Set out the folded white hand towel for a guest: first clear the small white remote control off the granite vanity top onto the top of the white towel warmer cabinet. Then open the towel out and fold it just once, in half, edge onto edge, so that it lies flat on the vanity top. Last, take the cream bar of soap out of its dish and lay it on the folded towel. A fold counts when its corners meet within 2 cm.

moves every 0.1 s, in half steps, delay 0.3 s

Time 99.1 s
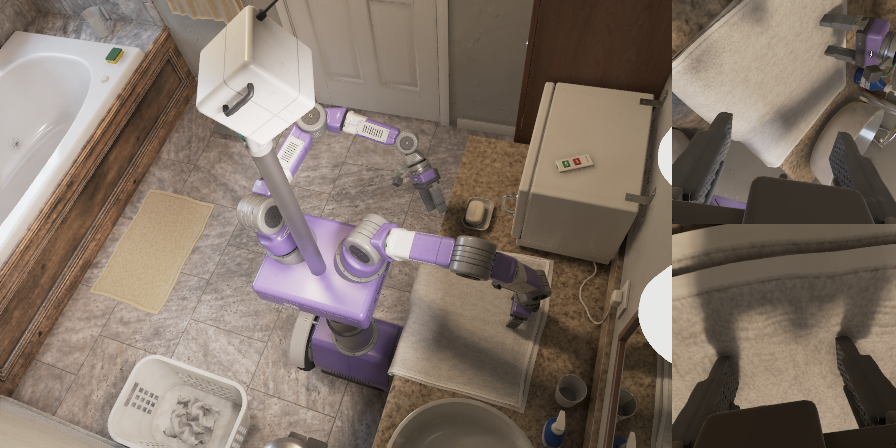C558 R563924411484599505468500405080e529806402 L513876480531567432536426444080e424820536

hold
R504506500
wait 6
R508506499
R518506495
R531506492
R535506491
R537506491
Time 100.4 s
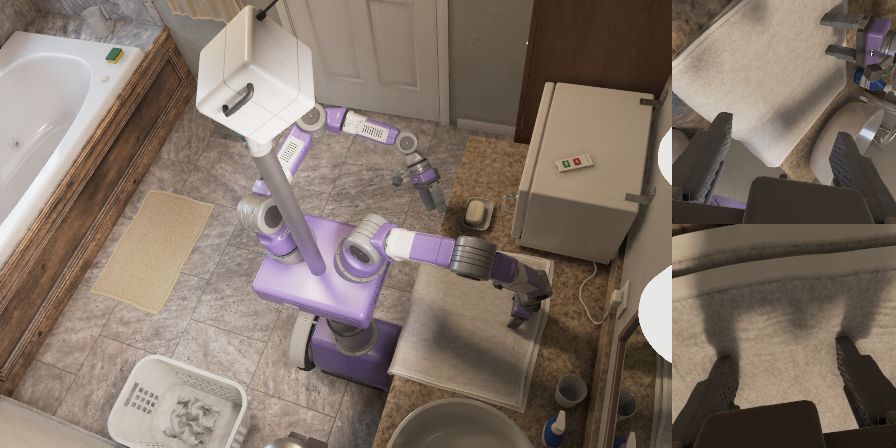C558 R565924410484599505468500405080e529807402 L513876480531567432536426444080e424820536

R535506491
R535506491500498500500
R533506490
R529506492
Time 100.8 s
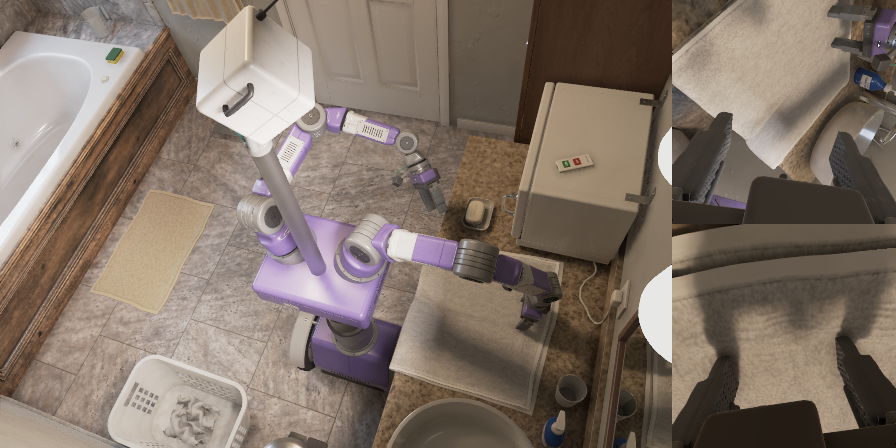C558 R571924409484599505468500405080e531810402 L513876480531567432536426444080e424820536

R516506495
hold
hold
R499486508500502498500
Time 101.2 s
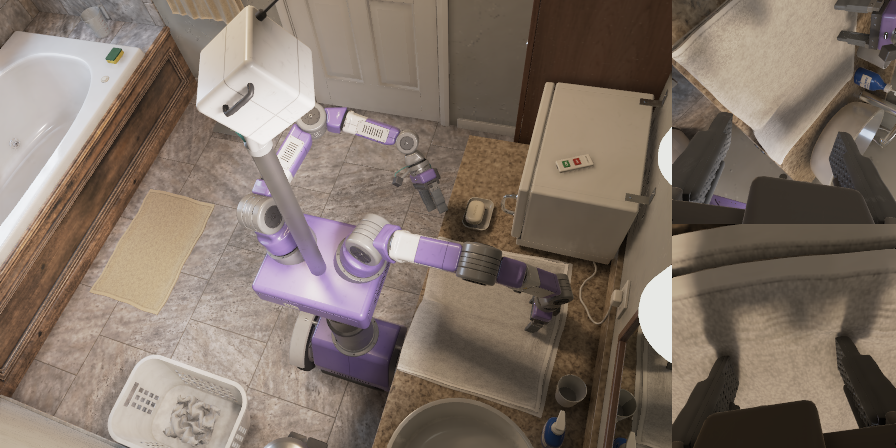C558 R577924407483598505469500405080e533814402 L513876480531567432536426444080e424820536

R491464519500502498494 L500500500
R471456540500492498500 L486494503500502500500
R452458557502480496496 L469488508
R435464571504468494500 L457484511500502500500
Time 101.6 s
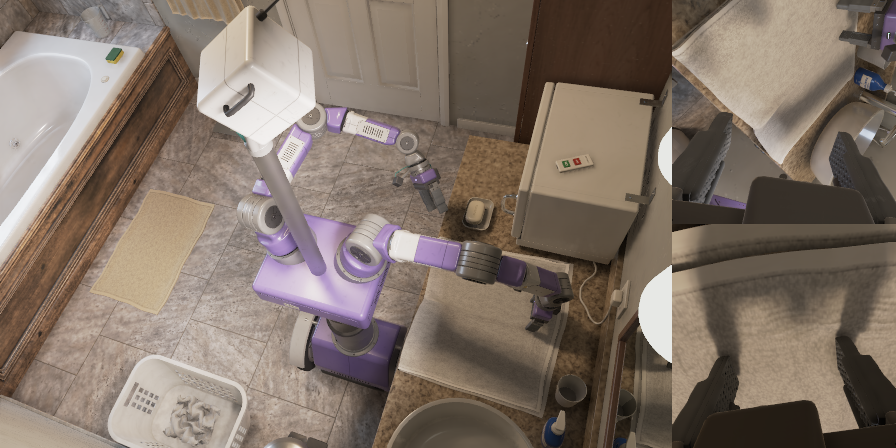C558 R577922408484599505468500405080e532813402 L514876480531567432536426444080e424820536

R422470578504458494500e470434526 L453482511500504500500
R420474582504454494500e472440530 L449482510500506500500
R420476582504452494500e475446536 L449480512
R426480585502450494500e481456543 L451482512500504500500
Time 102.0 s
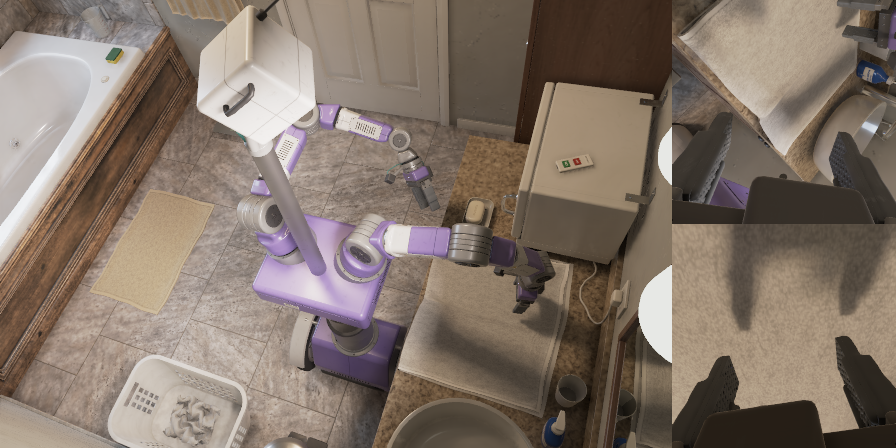C558 R565913421487599504486503401080e528799407 L506873481530567432535426443080e419817538

R433484587502450494500 L453486509500504500500
R445488590502446494500 L459488507500504500500
R453494591500444494500 L461490507500504500500
R459498593501442492500 L464492505500504500500
